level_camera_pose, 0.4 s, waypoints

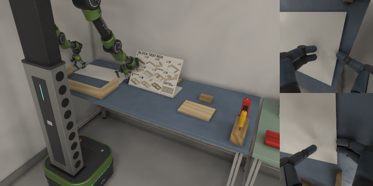R -172 896 1776, -29 94 17, 82 34 -45, 45, tips 0 -31 130, 12 31 130, -12 31 130. L -575 894 2005, 30 94 -16, -83 34 45, 44, tips 0 32 130, 12 -30 130, -12 -29 130. Base. Camera 905, 0 50 86, 100 1 0
R457724694471594517582534455045t500500500i500500500m500500500 L356723751530594484417534545044t500500500i500500500m500500500 B500500500

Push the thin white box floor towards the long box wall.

R456724697470594516583534456047i500502502m500500501 L358724750531594484417535544046t500502502
